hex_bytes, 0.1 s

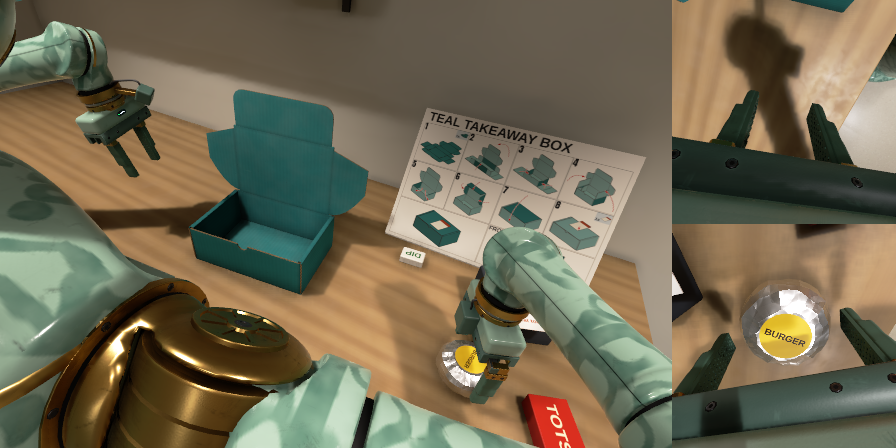R 242 486 315, -1 100 0, -10 0 -100, 107. L -365 351 640, 21 97 10, -35 17 -92, 50. Base. Camera 523, 4 60 80, 100 -6 0

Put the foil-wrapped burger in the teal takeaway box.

7FF8038428008008000678008008008008008008B1800800800
